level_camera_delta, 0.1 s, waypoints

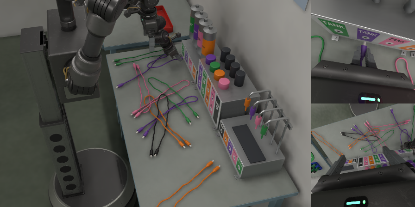R -34 913 1307, 0 100 0, -22 0 97, 110. L 138 1364 1767, 55 82 13, 23 0 -97, 15. Base. Camera 1420, 0 70 71, 100 1 0

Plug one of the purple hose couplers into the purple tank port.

R501500500 L509500503500502500485 B500500500
